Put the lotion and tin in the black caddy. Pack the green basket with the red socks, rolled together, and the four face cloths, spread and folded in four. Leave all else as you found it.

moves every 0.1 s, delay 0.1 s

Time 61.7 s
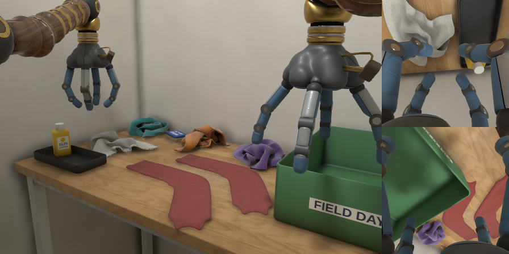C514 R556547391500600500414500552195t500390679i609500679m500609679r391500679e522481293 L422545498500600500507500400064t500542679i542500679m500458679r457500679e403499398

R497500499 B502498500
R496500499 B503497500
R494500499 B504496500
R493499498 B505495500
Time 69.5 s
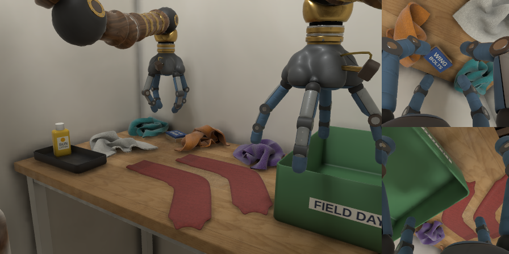C514 R556547391500600500414500552195t500390679i609500679m500609679r391500679e538483289 L478553523500600500420500440075t500547679i547500679m500453679r452500679e440489426

Lt500548503i578500491m500454503r422500491
Lt500548498i573500482m500454498r427500482
Lt500533495m500465495
Lt500516495i518500489r481500488
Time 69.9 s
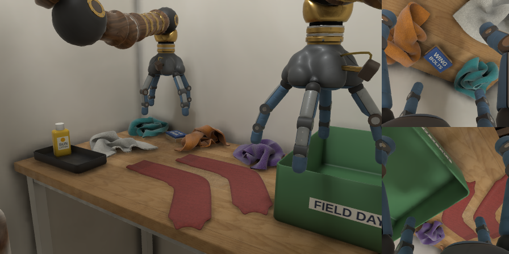C514 R556547391500600500414500552195t500390679i609500679m500609679r391500679e538483289 L478553523500600500420500440165t500594683i620500675m500409683r380500675e440489426

Li511500491r492500493
Li509500492r495500496
Li507500494m500499499r495500495
Lt500493500m500502499r492500493
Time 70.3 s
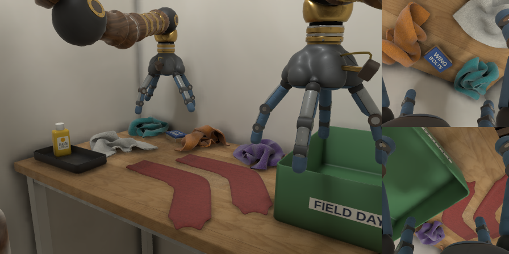C514 R556547391500600500414500552195t500390679i609500679m500609679r391500679e538483289 L478553523500600500420500440195t500610679i642500661m500391680r362500665e440489426

L499500500t500486500m500508499r493500494
L499500501500501499500m500512500
L500500501t500492500m500512500
L500501501500501500500t500494500m500512500
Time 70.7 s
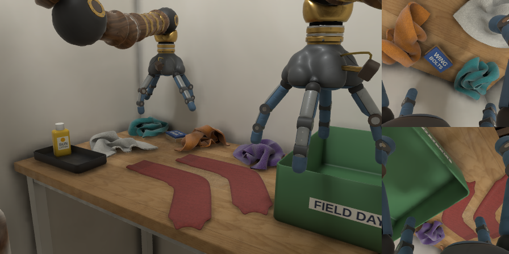C514 R556547391500600500414500552195t500390679i609500679m500609679r391500679e538483289 L479553523500600500420500440179t500598679i646500658m500399679r356500659e440489426

L500501502t500495500m500512500
L500501502500501500500t500495500m500512500
L500501502t500494500m500512500
L500502503500501500500t500493500m500512500
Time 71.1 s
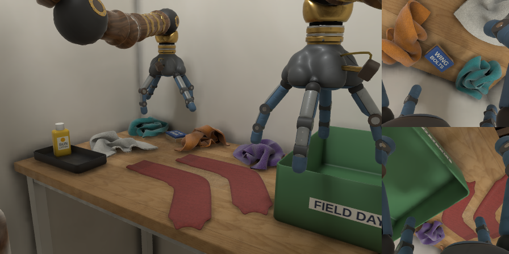C514 R556547391500600500414500552195t500390679i609500679m500609679r391500679e538483289 L479554524500600500419500442156t500590679i646500658m500414679r354500658e441488428

L500502503500502500500t500492500m500512500
L500501502t500492500m500512500
L500501502501501499500t500492500m500512500
L500501502501501499500t500492500m500512500
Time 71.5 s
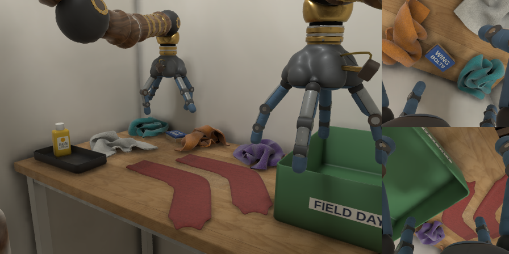C514 R556547391500600500414500552195t500390679i609500679m500609679r391500679e538483289 L480555526500600499418499443135t500582679i646500658m500427679r354500658e441487429

L500501502500501500500t500492500m500512500
L500501502500502500500t500491500m500512500
L500502502t500489500m500512500
L500502502500501500500t500488500m500512500
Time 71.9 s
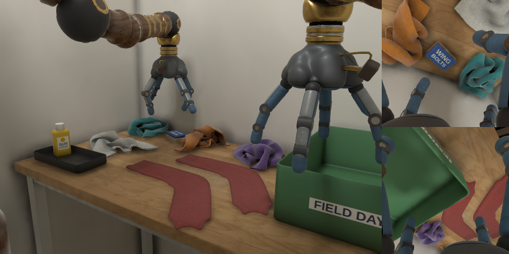C514 R556547391500600500414500552195t500390679i609500679m500609679r391500679e538483289 L481555527500600500416500445107t500570679i646500658m500444679r354500658e441487430

L501501503500501500500t500488500m500505500
L501501503500501500500t500488500m500504500
L501501502500501500500t500488500m500502500
L500501502500502499500t500499500m500503500
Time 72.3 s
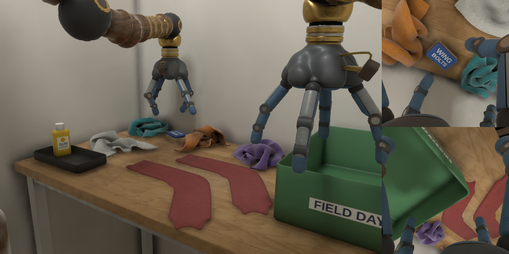C514 R556547391500600500414500552195t500390679i609500679m500609679r391500679e538483289 L481557528500600500415500447082t500555679i646500658m500453679r354500658e442486432

L500501502t500497499i498500502m500509498r502500501
L499501502500501500500t500495500i500500499m500501500r500500499
L499500501t500495499i499500500m500504498r501500500
L499500500t500500501i501500499m500496501r498500498
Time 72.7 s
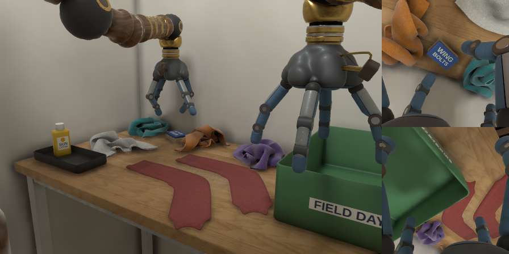C514 R556547391500600500414500552195t500390679i609500679m500609679r391500679e538483289 L482557529500600500414500448069t500548678i645500659m500459678r356500659e442485433

Lt500499500m500499500
Lm500496501
Lt500498500i504500496r499500500
L499500500
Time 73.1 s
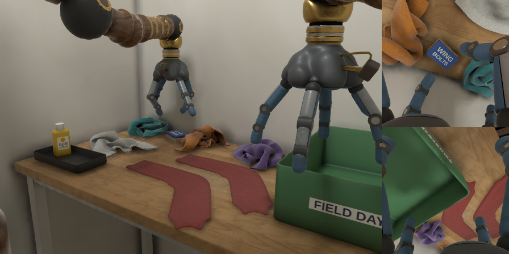C514 R556547391500600500414500552195t500390679i609500679m500609679r391500679e538483289 L482557530500600500414500449069t500546679i643500660m500457678r355500657e442485433

hold
Li503500497
L499500500
L499501501i503500497
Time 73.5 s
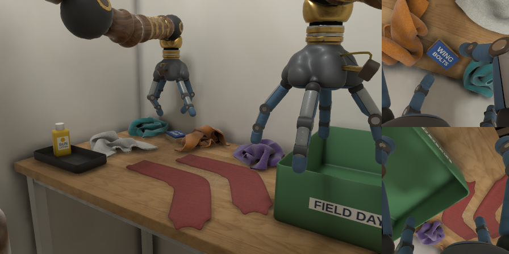C514 R556547391500600500414500552195t500390679i609500679m500609679r391500679e538483289 L482558530500600500414500449069t500545679i642500661m500455679r354500657e442485433

L500502502
L501504502
L501505503i503500497
L501504504
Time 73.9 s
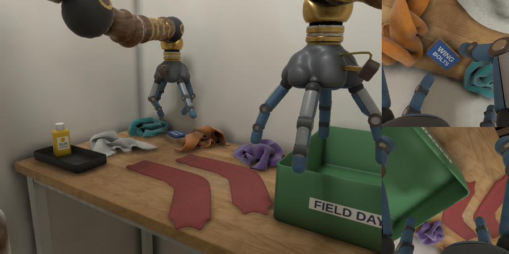C514 R556547391500600500414500552195t500390679i609500679m500609679r391500679e538483289 L483560531500600500414500449069t500545679i641500662m500455679r354500657e442484435

L501504503i503500497
L501505503i503500497
L501505503i503500497
L501505503i503500497
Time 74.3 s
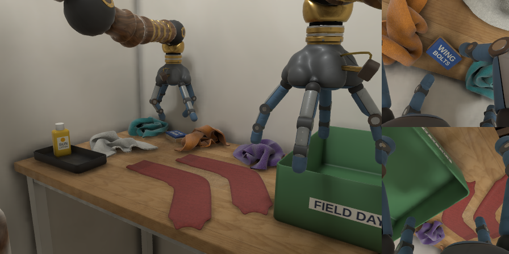C514 R556547391500600500414500552195t500390679i609500679m500609679r391500679e538483289 L484562532500600499414500449069t500545679i639500664m500455679r354500657e443483437

L501505503
L501505504i505500496
L501505503
L501505503i506500495
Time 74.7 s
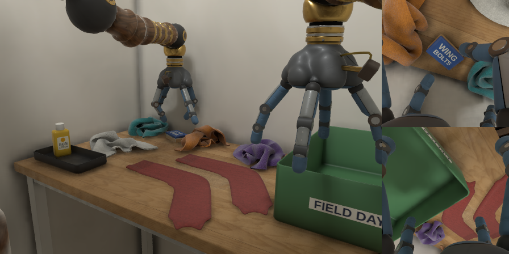C514 R556547391500600500414500552195t500390679i609500679m500609679r391500679e538483289 L485565534500600499414499449069t500545679i639500664m500455679r354500657e443482439

L501504503i505500496
L500504503i504500496
L500503502
L499502501
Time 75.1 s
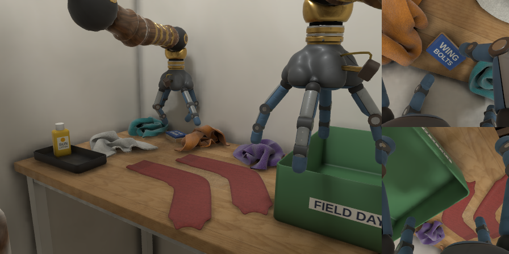C514 R556547391500600500414500552195t500390679i609500679m500609679r391500679e538483289 L486567536500600499414499449069t500545679i644500660m500455679r354500657e443480442

hold
hold
L499499500
hold
hold
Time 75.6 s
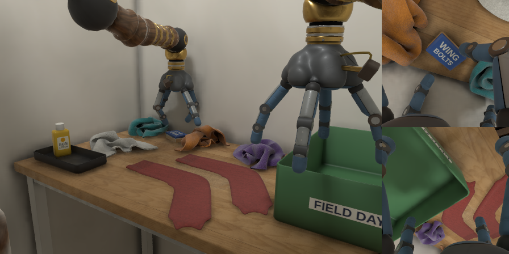C514 R556547391500600500414500552195t500390679i609500679m500609679r391500679e538483289 L486568536500600500414500449069t500545679i646500658m500455679r354500657e443480443

L498502499
L498504499
L499507499
L499510500
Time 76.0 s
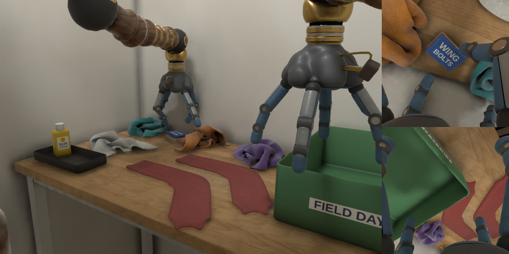C514 R556547391500600500414500552195t500390679i609500679m500609679r391500679e538483289 L486569536500600500414500449069t500545679i646500658m500455679r354500657e443480443

L498512500
L498512500
L499513500
L499513499
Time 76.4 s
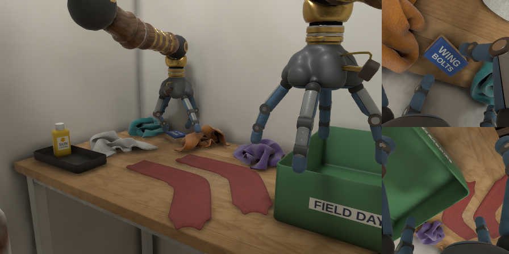C514 R556547391500600500414500552195t500390679i609500679m500609679r391500679e538483289 L486574536500600499414499449069t500545679i646500658m500455679r354500657e442480445

L499511499
L498510499
L498508500
L498505500
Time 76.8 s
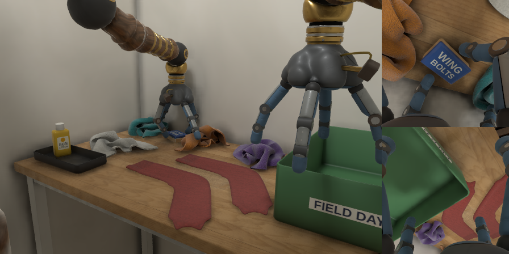C514 R556547391500600500414500552195t500390679i609500679m500609679r391500679e538483289 L486580536500600500414499449069t500545679i646500658m500455679r354500657e441479447

hold
hold
L499499499
hold
Lt500498500m500502500
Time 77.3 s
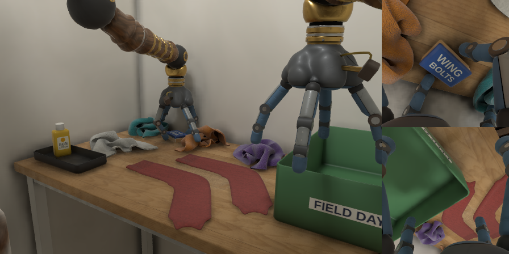C514 R556547391500600500414500552195t500390679i609500679m500609679r391500679e538483289 L486582536500600500414500449069t500545679i646500658m500455679r354500657e441479448

Lt500495500m500504500
Lm500504500
Lt500495500m500504500
Lt500495500m500504500
Lt500495500m500504500
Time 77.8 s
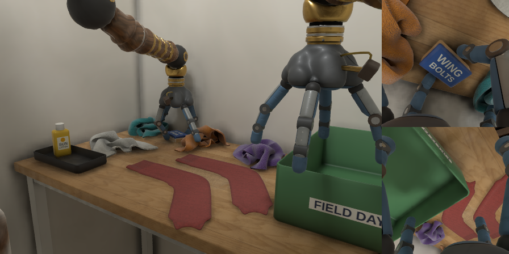C514 R556547391500600500414500552195t500390679i609500679m500609679r391500679e538483289 L486582536500600500414500449060t500539679i646500658m500459679r354500657e441479448

Lt500495500m500505500
Lt500495500m500505500
Lt500495500m500505500
Lt500497499m500504499
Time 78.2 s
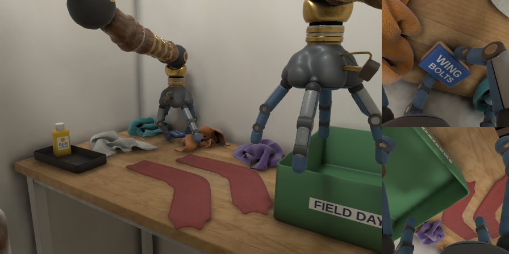C514 R556547391500600500414500552195t500390679i609500679m500609679r391500679e538483289 L486582536500600500414500449050t500534679i646500658m500464679r354500657e441479448

Lt500491496i495500505m500513495r503500503
Lt500485493i492500506m500521490r507500506
Lt500484493m500523490r509500508
Li490500508r508500506
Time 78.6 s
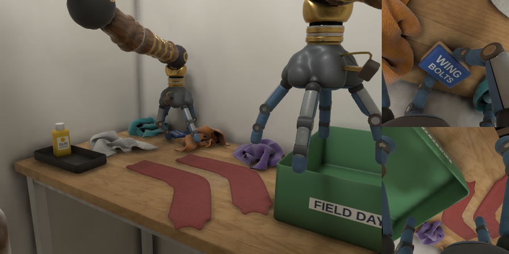C514 R556547391500600500414500552195t500390679i609500679m500609679r391500679e538483289 L486582536500600500414500449046t500531679i640500663m500466679r358500661e440479448

Li494500504r508500506
Li496500502r507500505
Li497500502r503500502
Li493500504
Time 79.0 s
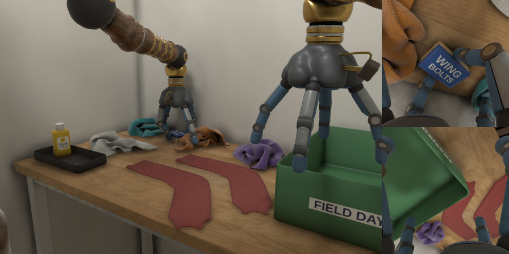C514 R556547391500600500414500552195t500390679i609500679m500609679r391500679e538483289 L486582536500600500414500449046t500531679i630500670m500465679r371500671e441479448

hold
hold
Li495500503
L499497499
L499493499
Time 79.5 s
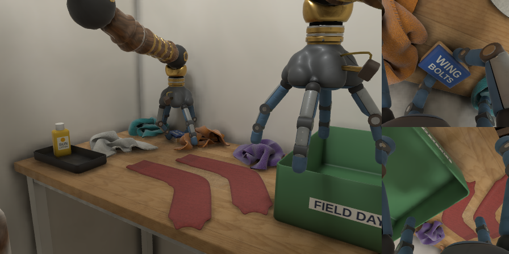C514 R556547391500600500414500552195t500390679i609500679m500609679r391500679e538483289 L486582536500600500414500449046t500531679i624500673m500465679r373500672e441479448

L498488499
L497482499e506500493
L497478498e507500492
L499476497e505499494
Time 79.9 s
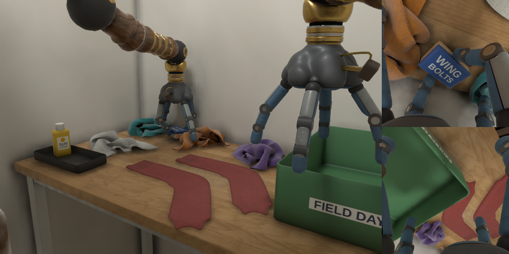C514 R556547391500600500414500552195t500390679i609500679m500609679r391500679e538483289 L486577536500600500414500449046t500531679i621500675m500465679r373500673e442480445

L498476498
L497476498
L496478495
L494480492500499500500
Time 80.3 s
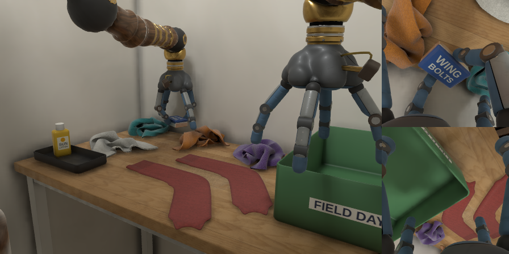C514 R556547391500600500414500552195t500390679i609500679m500609679r391500679e538483289 L485566535500600500414500449046t500531679i621500675m500465679r374500673e443481441

L491484490500497500500
L489487486500496500500
L488490483499496500500
L486492481499495501500
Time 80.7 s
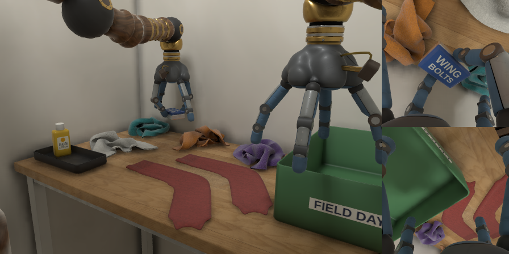C514 R556547391500600500414500552195t500390679i609500679m500609679r391500679e538483289 L482559531501600501416501445046t500531679i621500675m500465679r374500673e442485434

L486494481500495501500
L487495483500496500500e495508485
L489496486499497500500
L491496489499497500500
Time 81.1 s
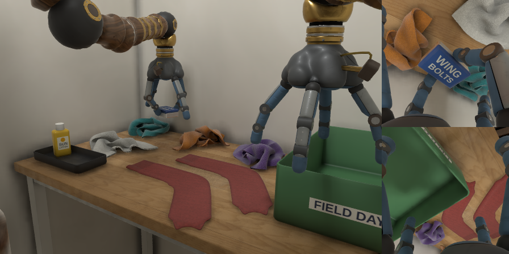C514 R556547391500600500414500552195t500390679i609500679m500609679r391500679e538483289 L478556524500600501420501440046t500531679i621500675m500465679r374500673e438491425

L494497493
L497499497
hold
hold
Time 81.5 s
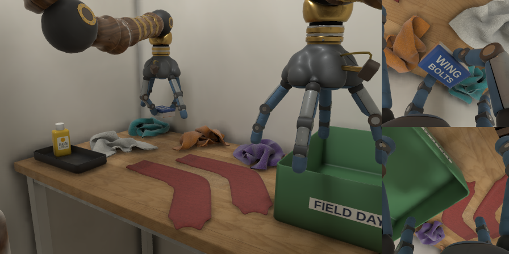C514 R556547391500600500414500552195t500390679i609500679m500609679r391500679e538483289 L475555519500600500422500437046t500531679i621500675m500465679r374500673e436492422

hold
L496499497500497500500
L494499495500494500500
L491499492500491500500
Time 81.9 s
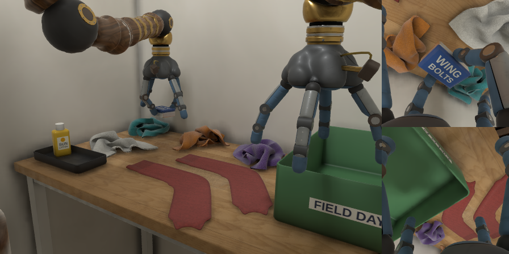C514 R556547391500600500414500552195t500390679i609500679m500609679r391500679e538483289 L474555519500600500423500436046t500531679i621500675m500465679r374500673e436492422

L490499490500489500500
L487498489500486500500
L486498487499485500500
L486499487499485500500
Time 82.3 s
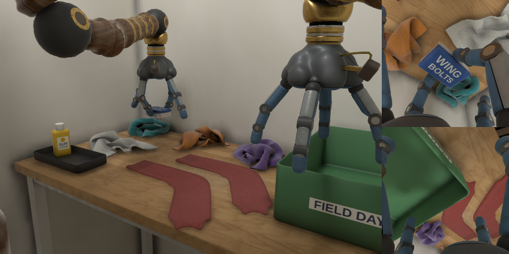C514 R556547391500600500414500552195t500390679i609500679m500609679r391500679e538483289 L470555515500600500436500423046t500531679i621500675m500465679r374500673e433495418

L486499487500484500500e496504487
L486499487500484500500e496504487
L486498487500485500500e495504489
L486498487499485500500
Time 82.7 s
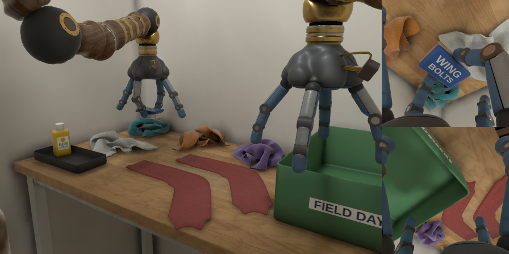C514 R556547391500600500414500552195t500390679i609500679m500609679r391500679e538483289 L465554509500600500456501410046t500531679i621500675m500465679r374500673e430498411

L486499487499485500500
L486499487499485500500
L486499487500485501500
L486499487500484501500
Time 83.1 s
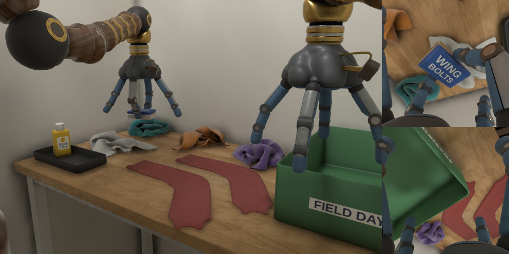C514 R556547391500600500414500552195t500390679i609500679m500609679r391500679e538483289 L459554504501600500479500402046t500531679i621500675m500465679r374500673e426500406

L486498487499484500500
L486498487499485500500e497501489
L486499487499485500500e498501487
L486499487499485500500
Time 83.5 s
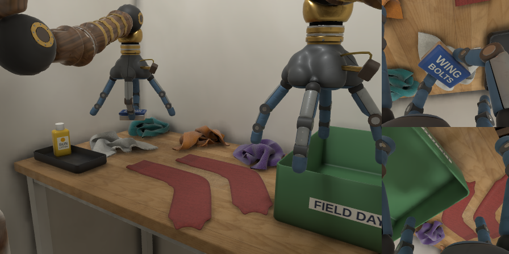C514 R556547391500600500414500552195t500390679i609500679m500609679r391500679e538483289 L453553498500600500504500400046t500531679i621500675m500465679r374500673e422502400

L486499487500485500500
L486499487500484501500
L486498487499484501500
L486498487499485500500
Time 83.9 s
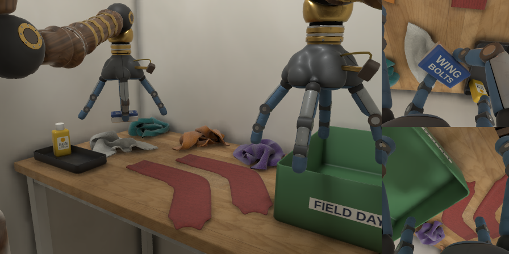C514 R556547391500600500414500552195t500390679i609500679m500609679r391500679e538483289 L447553492500600501528501404046t500531679i621500675m500465679r374500673e420503393

L487498487499485500500
L487499487499485500500e520489482
L485499488500484501500e530484480
L485499487500484501500e532481482
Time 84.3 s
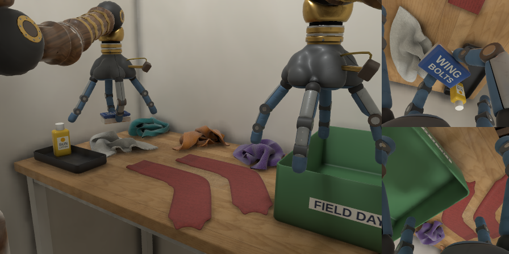C514 R556547391500600500414500552195t500390679i609500679m500609679r391500679e538483289 L442553487501600500550500413046t500531679i621500675m500465679r374500673e425500385

L484500487500485501500e532479484
L481500488500485501500e532477488
L480501489499484501500e530478491
L479502489500484501500e522483493
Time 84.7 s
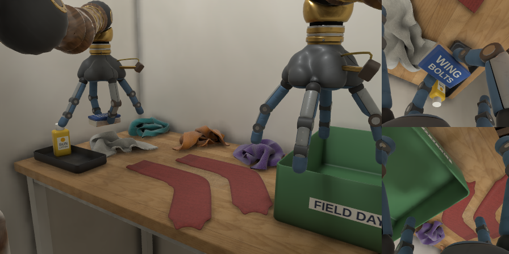C514 R556547391500600500414500552195t500390679i609500679m500609679r391500679e538483289 L435553481501600500570500428046t500531679i621500675m500465679r374500673e439491377

L479502489500485501500
L479501489500485501500
L479502489500485501500
L481504490500486500500
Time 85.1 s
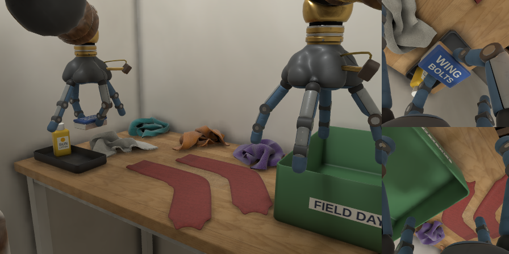C514 R556547391500600500414500552195t500390679i609500679m500609679r391500679e538483289 L426554476500600500585500447046t500531679i621500675m500465679r374500673e446485374

L483508491500487500500
L487515494500491501500
L490522497500495501500e497502500
L493525499500497500500e494505501
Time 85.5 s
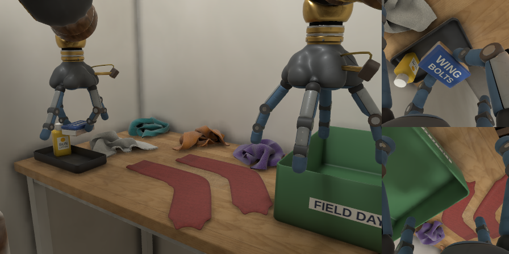C514 R556547391500600500414500552195t500390679i609500679m500609679r391500679e538483289 L419558472500600500594500465046t500531679i621500675m500465679r373500673e450482374

L496525500
L497521500
L498514500
L499507500
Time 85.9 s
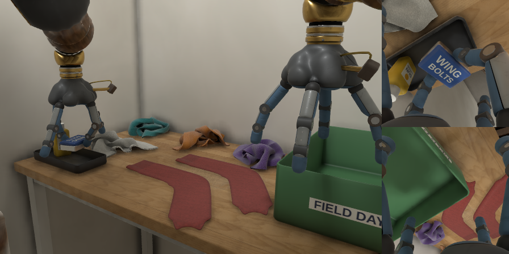C514 R556547391500600500414500552195t500390679i609500679m500609679r391500679e538483289 L417568472500600500594500467046t500531679i621500675m500465679r373500673e448484374

hold
hold
hold
L498502500
L498504500
